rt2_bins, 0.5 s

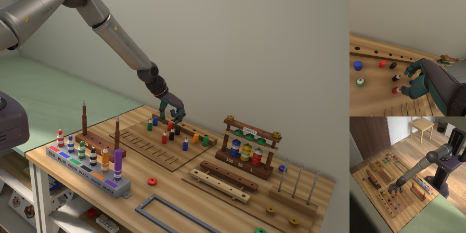R 705 -89 104, 0 1 -100, 84 -54 0, 33, tips 15 23 124, 24 71 126, 6 71 125, -10 41 66, -21 40 59. Base. Camera -161 -701 616, 75 51 -42, 60 -79 11

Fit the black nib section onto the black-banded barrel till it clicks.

0 135 129 119 128 128 120 168 128 128 128 128 128 128 128 128 128 128 128 128 128 128 128 128 128 128
